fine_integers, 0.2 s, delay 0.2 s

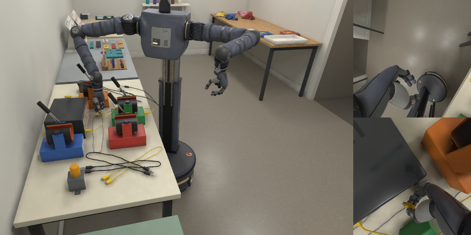R 406 -312 851, 61 52 -60, -41 -45 -80, 6, tips 15 37 124, 22 57 125, 5 58 124, -10 43 56, -22 42 51. L 441 372 1133, -23 -63 -74, 14 -78 62, 27, tips 15 -26 124, 24 -68 126, 6 -68 125, -10 -40 66, -22 -39 60. Base. Camera 1679 507 1711, -83 -21 -52, -26 96 4
40564,-31219,85148,-20901,8708,-5165,614,1493,3661,12394,2178,5716,12539,547,5834,12397,-1009,4264,5622,-2182,4182,5124,44087,37164,113271,24350,689,-3514,2719,1480,-2570,12444,2355,-6769,12559,611,-6810,12514,-982,-4037,6577,-2162,-3937,5976,0,0,0

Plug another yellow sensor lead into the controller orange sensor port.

41218,-31586,82553,-20592,8677,-5313,0,1898,6462,11099,2060,4090,11844,519,4653,11820,-1057,4215,5662,-2117,4108,5205,44084,37157,113272,24349,689,-3518,2748,1484,-2551,12447,2338,-6847,12595,605,-6873,12569,-965,-4048,6571,-2135,-3943,6016,1,0,3
